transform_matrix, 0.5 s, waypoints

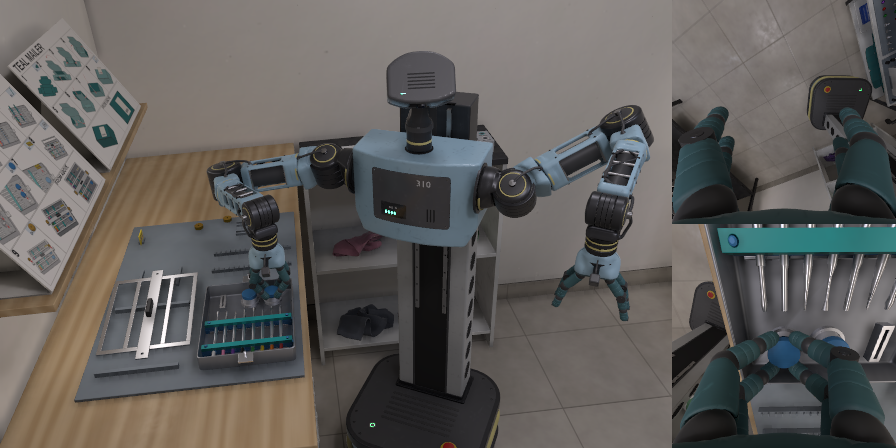R 366 -267 45, -3 -3 -100, 50 -87 1, 9, tips 19 -13 130, 19 13 131, -19 13 130, -19 -13 130. L 252 441 111, 0 0 -100, 0 -100 0, 112, tips 19 66 131, 19 -66 131, -19 -66 131, -19 66 131. Base. Camera 1427 464 980, -76 -39 -51, -42 91 -6
right matrix: 0.867 0.497 -0.032 0.366 0.496 -0.868 -0.027 -0.267 -0.041 0.007 -0.999 0.045; gripper: 0.009; thumb: 0.019 -0.013 0.130; index: 0.019 0.013 0.131; middle: -0.019 0.013 0.130; ring: -0.019 -0.013 0.130
left matrix: 1.000 0.001 -0.001 0.252 0.001 -1.000 -0.001 0.441 -0.001 0.001 -1.000 0.111; gripper: 0.112; thumb: 0.019 0.066 0.131; index: 0.019 -0.066 0.131; middle: -0.019 -0.066 0.131; ring: -0.019 0.066 0.131
base: 0.000 0.000 0.000

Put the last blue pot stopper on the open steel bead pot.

right matrix: 0.868 0.497 -0.003 0.366 0.497 -0.868 -0.007 -0.267 -0.006 0.004 -1.000 0.044; gripper: 0.000; thumb: 0.018 -0.001 0.125; index: 0.020 -0.007 0.121; middle: -0.018 -0.002 0.123; ring: -0.018 0.005 0.122
